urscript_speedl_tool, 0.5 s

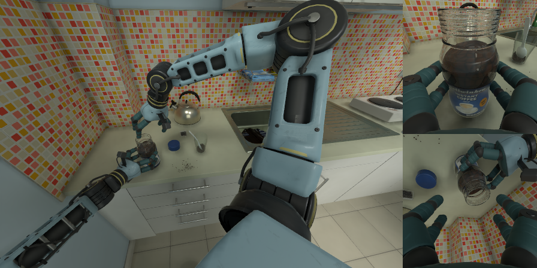R -193 299 414, -42 89 19, -74 -21 -64, 80, tips 19 -48 131, 19 48 131, -19 48 131, -19 -48 131. L -237 433 409, 35 16 92, 93 2 -36, 71, tips 19 42 131, 19 -44 131, -19 -40 131, -19 39 131. Camera 511, 0 62 79, 100 0 0

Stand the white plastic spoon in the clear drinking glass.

speedl(in_tool([-0.008, 0.031, 0.023, 0.16, 0.07, -0.32]), a=5) # right
rq_move(72) # right
set_thumb([0.000, 0.000, 0.000]) # right
set_index([0.000, 0.000, 0.000]) # right
set_middle([0.000, 0.000, 0.000]) # right
set_ring([0.000, 0.000, 0.000]) # right
speedl(in_tool([0.000, 0.000, 0.000, 0.00, 0.00, 0.00]), a=5) # left
rq_move(127) # left
set_thumb([0.000, 0.000, 0.000]) # left
set_index([0.000, 0.000, 0.000]) # left
set_middle([0.000, 0.000, 0.000]) # left
set_ring([0.000, 0.000, 0.000]) # left
